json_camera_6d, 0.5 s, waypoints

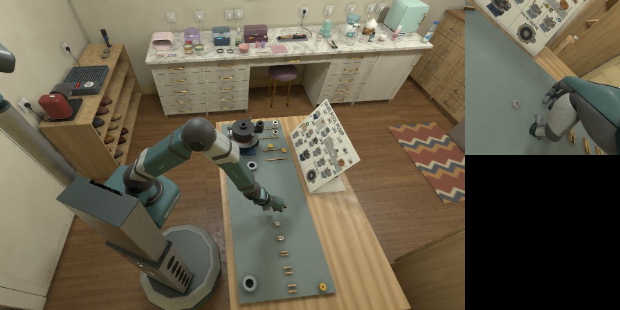R 189 258 1078, 0 64 77, 100 0 -1, 14, tips 17 27 107, 17 67 108, 6 44 74. Base. Camera 1921, 0 -63 -78
{"arm": {"position": [0.189, 0.258, 1.078], "rotation": [0.007, -0.772, 0.635, 1.000, 0.003, -0.006], "gripper": 0.014, "thumb": [0.017, 0.027, 0.107], "index": [0.017, 0.067, 0.108], "middle": [0.006, 0.044, 0.074]}, "base": [0.000, 0.000, 0.000]}

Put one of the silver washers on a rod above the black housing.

{"arm": {"position": [0.185, 0.230, 1.101], "rotation": [-0.002, -0.776, 0.631, 1.000, -0.003, 0.000], "gripper": 0.014, "thumb": [0.017, 0.027, 0.107], "index": [0.017, 0.067, 0.108], "middle": [0.006, 0.044, 0.074]}, "base": [0.000, 0.000, 0.000]}
